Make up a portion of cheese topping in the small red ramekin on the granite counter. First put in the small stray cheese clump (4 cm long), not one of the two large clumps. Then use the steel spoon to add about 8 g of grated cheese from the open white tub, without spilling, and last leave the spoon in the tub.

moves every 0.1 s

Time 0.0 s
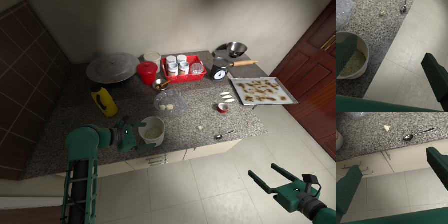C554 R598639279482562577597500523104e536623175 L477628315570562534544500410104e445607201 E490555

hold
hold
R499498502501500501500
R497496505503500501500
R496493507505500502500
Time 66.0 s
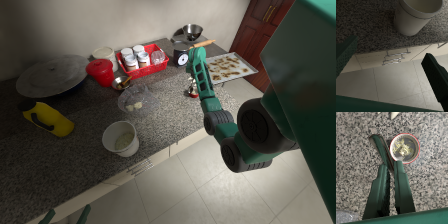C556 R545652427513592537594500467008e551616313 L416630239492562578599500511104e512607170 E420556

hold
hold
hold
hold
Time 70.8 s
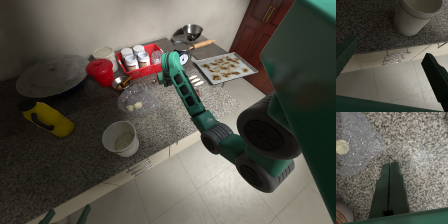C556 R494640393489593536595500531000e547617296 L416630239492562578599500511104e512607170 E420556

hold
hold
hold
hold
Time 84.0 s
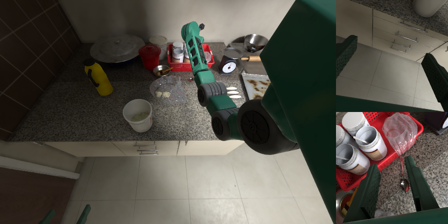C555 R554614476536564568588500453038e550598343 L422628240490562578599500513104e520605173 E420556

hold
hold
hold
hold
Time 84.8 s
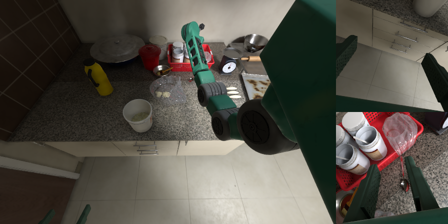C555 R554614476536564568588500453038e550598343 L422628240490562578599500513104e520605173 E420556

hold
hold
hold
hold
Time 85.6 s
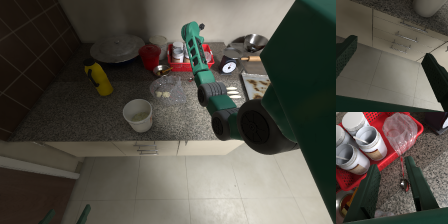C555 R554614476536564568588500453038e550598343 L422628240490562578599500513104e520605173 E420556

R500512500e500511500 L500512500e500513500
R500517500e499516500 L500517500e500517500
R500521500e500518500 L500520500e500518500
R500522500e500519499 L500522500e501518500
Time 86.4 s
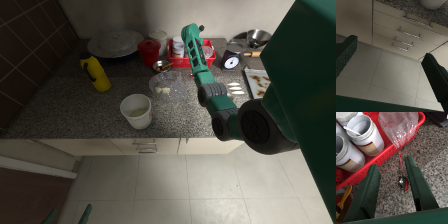C556 R552617475537564567588500452038e547601343 L418632242491562578599500511104e514608173 E420556

R500517500e499517500 L500517500e500517500
R500516500e499517500 L500516500e500517500
R500516500e500517500 L500517500e500517500
R500518500e500518500 L500518500e500518500
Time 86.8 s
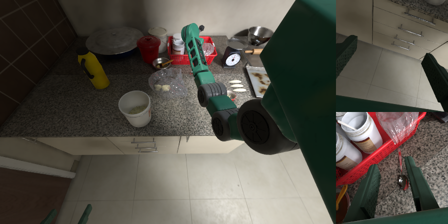C556 R556618473537564567588500452038e550601341 L420632240491562578599500511104e517608171 E420556

R500519500e500518500 L500519500e500518500
R500517500e500517500 L500517500e500517500
R500516500e500516500 L500515500e500516500
R500516500e500516500 L500516500e500516500
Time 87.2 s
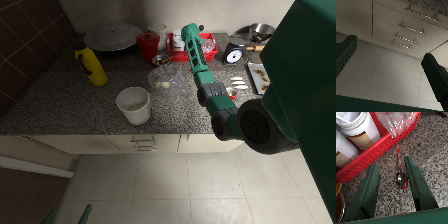C556 R555620474536564568588500453038e550603341 L422634239491562578599500512104e520610171 E420556

R500517500e500517500 L500517500e500516500
R500516500e499517500 L500516500e500516500
R500516500e500517500 L500516500e500517500
R500517500e500517500 L500517500e500517500
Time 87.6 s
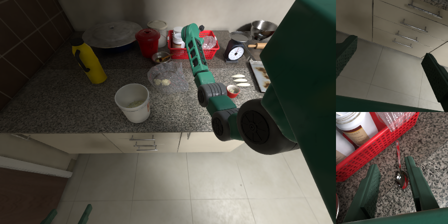C556 R555618471538564567587500450038e547602339 L416632240493562578600500509104e511609169 E420556

R500516500e500516500 L500516500e500517500
R500516500e500516500 L500516500e500517500
R500516500e500516500 L500516500e500516500
R500516500e500516500 L500516500e500515500
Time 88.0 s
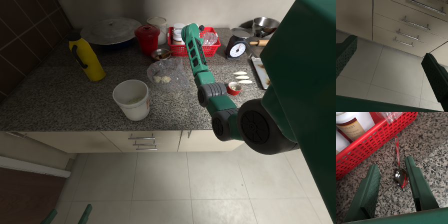C556 R556618473536564567588500453038e551601340 L422632239491562578599500512104e519608170 E420556

R500516500e500516500 L500516500e500516500
R500516500e500516500 L500516500e500516500
R500516500e500516500 L500516500e500516500
R500516500e500516500 L500516500e500516500
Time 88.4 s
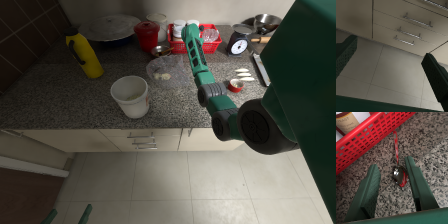C556 R551617476537564567588500452038e545599343 L416631242491562578599500511104e513607173 E420556

R500516500e500516500 L500516500e500516500
R500514500e500515500 L500514500e500515500
R500511500e499513501 L500510500e499514500
R500506500e499510501 L500506500e499510500
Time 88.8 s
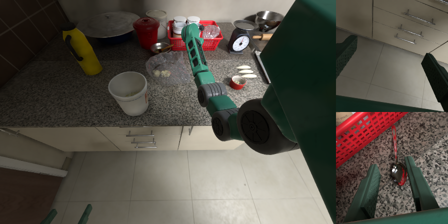C556 R553617474536564568588500453038e549600342 L421631239490562578599500512104e518607172 E420556

hold
hold
hold
hold
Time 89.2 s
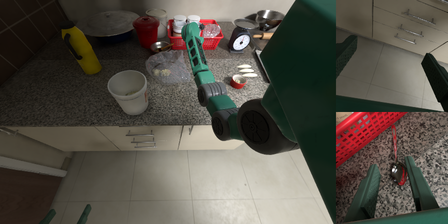C556 R552615471537564567588500452038e546599339 L416629238492562578599500511104e513606169 E420556

hold
hold
hold
hold
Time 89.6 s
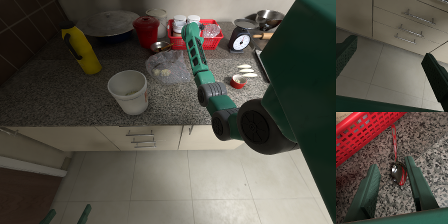C556 R552615471537564567588500452038e546599339 L416629238492562578599500511104e513606169 E420556

hold
hold
hold
hold
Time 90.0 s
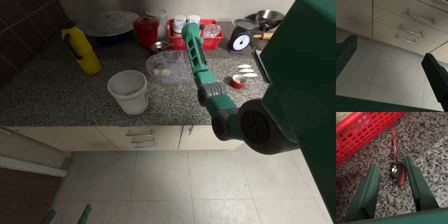C556 R552615471537564567588500452038e546599339 L416629238492562578599500511104e513606169 E420556

hold
hold
hold
hold
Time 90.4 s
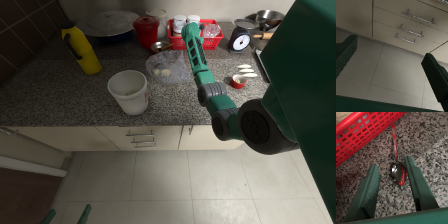C556 R552615471537564567588500452038e546599339 L416629238492562578599500511104e513606169 E420556

hold
hold
hold
hold
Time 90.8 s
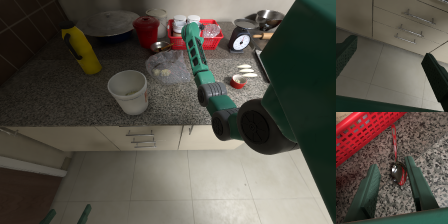C556 R552615471537564567588500452038e546599339 L416629238492562578599500511104e513606169 E420556

hold
hold
hold
hold
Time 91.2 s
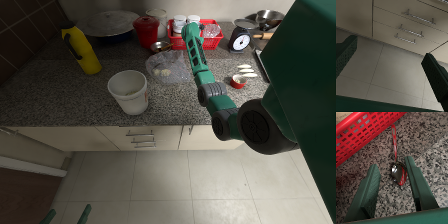C556 R552615471537564567588500452038e546599339 L416629238492562578599500511104e513606169 E420556

hold
hold
hold
hold
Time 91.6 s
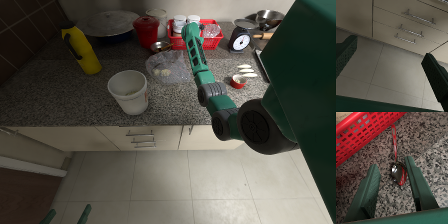C556 R552615471537564567588500452038e546599339 L416629238492562578599500511104e513606169 E420556

hold
hold
hold
hold
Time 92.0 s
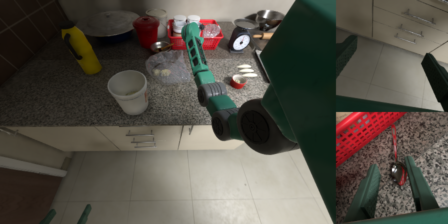C556 R552615471537564567588500452038e546599339 L416629238492562578599500511104e513606169 E420556

hold
hold
hold
hold
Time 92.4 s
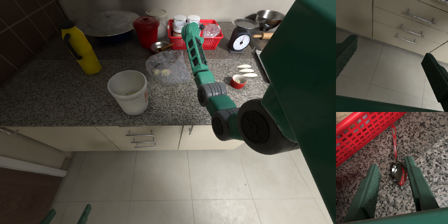C556 R552615471537564567588500452038e546599339 L416629238492562578599500511104e513606169 E420556

hold
hold
hold
hold
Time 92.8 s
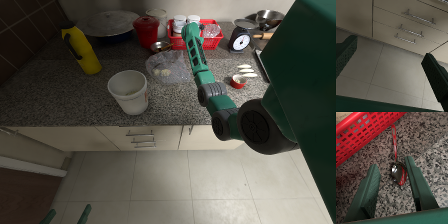C556 R552615471537564567588500452038e546599339 L416629238492562578599500511104e513606169 E420556

hold
R505509508500501500486
R511518517500502500500
R517528525500503500500
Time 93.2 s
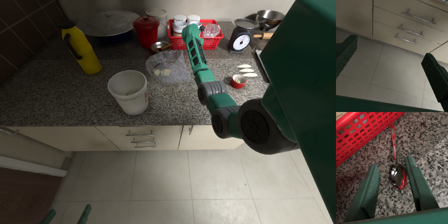C556 R554620474538565566587500450038e546598341 L416629238491562578599500511104e513606169 E420556

R520531530501503500500
R519532529500502500500
R517530525500502500500
R511525518
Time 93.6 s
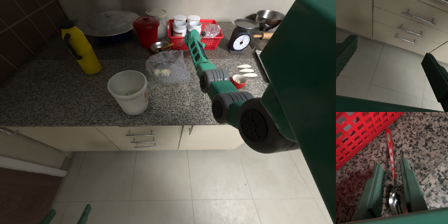C556 R562632486541565564585499447024e548588352 L416629238491562578599500511104e513606169 E420556

R507521512501500500500
R505518508
R504516506500500500476
R502509504
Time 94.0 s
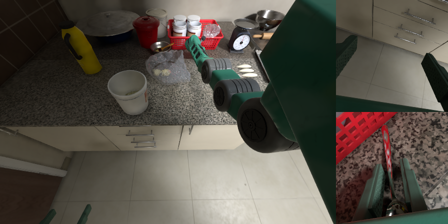C556 R565641490541564564584499446024e549580357 L416629238492562578599500511104e513606169 E420556

R500502503
Re500503501
R501502500e501502499 L500500499
hold
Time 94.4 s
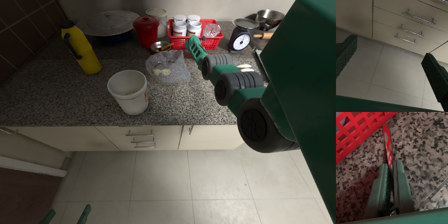C555 R566641493541564565585500447007e550578361 L419629240491562578599500511104e515607171 E420556

R500501500500500500500
hold
R500501499
hold
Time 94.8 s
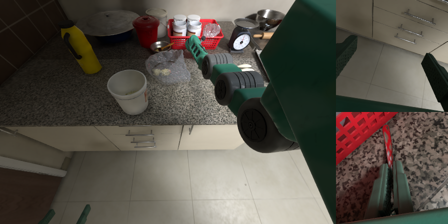C555 R567641494541564565585500447006e550578361 L418629240491562578599500511104e515606171 E420556

hold
hold
hold
hold
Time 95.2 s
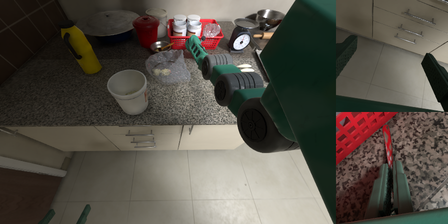C555 R567641493541564565585500447006e551578361 L418629240491562578599500511104e515606171 E420556

hold
R498497496
R495492492
R492488487
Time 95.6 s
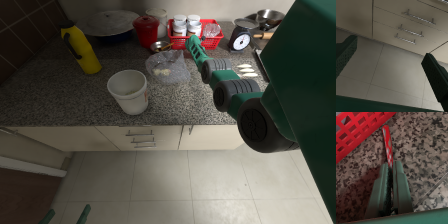C555 R566639492541564565585500447006e550584358 L418629240491562578599500511104e515606171 E420556

R489485484
R487484480
R486484476
R487487477
